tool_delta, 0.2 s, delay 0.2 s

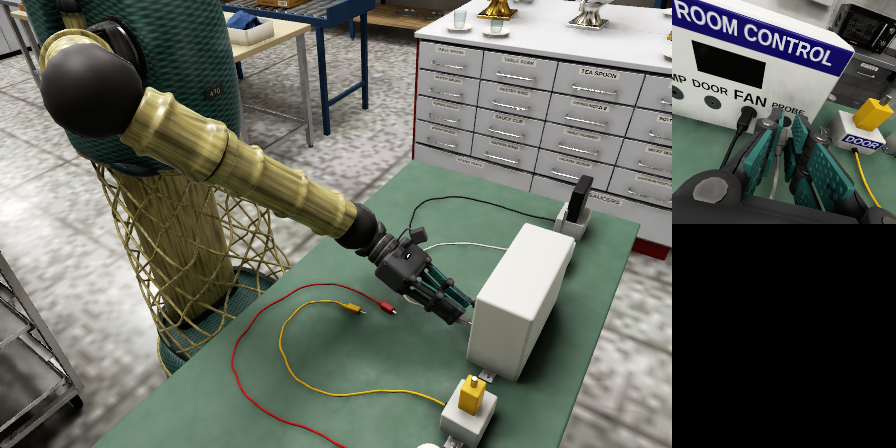R 173 649 596, 74 41 -54, -59 1 -81, 13. Camera 1583, -3 60 80, 100 6 0

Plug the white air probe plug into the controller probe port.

R505499513500500500487
